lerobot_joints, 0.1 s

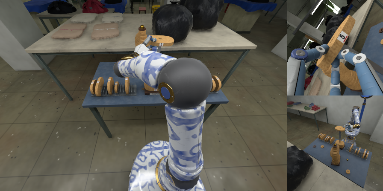R joints -23 13 5 108 76 -77 121, 605 12 383, 71 -70 7, 2 -8 -100, 10, tips 0 -22 146, 1 7 144, -9 6 143. Torso joints 342. Base. Head -7 49. Camera 18 142 644, 66 -8 -75, -12 -99 0
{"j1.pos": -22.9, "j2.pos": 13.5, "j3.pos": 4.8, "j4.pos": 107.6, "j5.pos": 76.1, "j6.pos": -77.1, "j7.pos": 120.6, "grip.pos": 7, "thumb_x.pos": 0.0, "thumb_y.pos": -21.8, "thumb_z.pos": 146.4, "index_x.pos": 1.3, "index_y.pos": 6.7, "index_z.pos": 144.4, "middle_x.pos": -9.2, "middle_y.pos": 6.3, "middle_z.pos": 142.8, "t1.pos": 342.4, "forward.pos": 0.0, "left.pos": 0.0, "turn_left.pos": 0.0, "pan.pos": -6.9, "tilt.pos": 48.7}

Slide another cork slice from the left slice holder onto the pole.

{"j1.pos": -22.9, "j2.pos": 14.2, "j3.pos": 4.4, "j4.pos": 109.9, "j5.pos": 73.4, "j6.pos": -77.5, "j7.pos": 122.2, "grip.pos": 0, "thumb_x.pos": 0.0, "thumb_y.pos": -2.1, "thumb_z.pos": 137.0, "index_x.pos": -15.9, "index_y.pos": -9.4, "index_z.pos": 128.7, "middle_x.pos": 5.8, "middle_y.pos": -3.7, "middle_z.pos": 132.4, "t1.pos": 342.4, "forward.pos": 0.0, "left.pos": 0.0, "turn_left.pos": 0.0, "pan.pos": -6.8, "tilt.pos": 48.7}
